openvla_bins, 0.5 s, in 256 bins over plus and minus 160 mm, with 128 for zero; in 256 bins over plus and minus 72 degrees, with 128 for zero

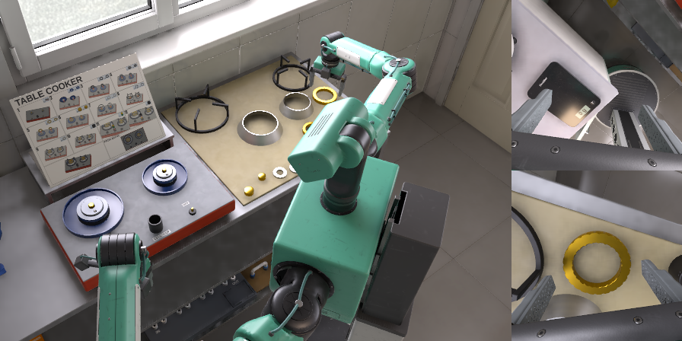R 272 -321 2125, -3 66 75, 90 35 -27, 110. L -266 294 1205, -3 66 75, 36 -69 63, 110. Base. Camera 1428, 3 -66 -75

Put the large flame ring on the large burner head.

127 142 143 128 128 128 255 128 128 128 128 128 128 255 128 128 128
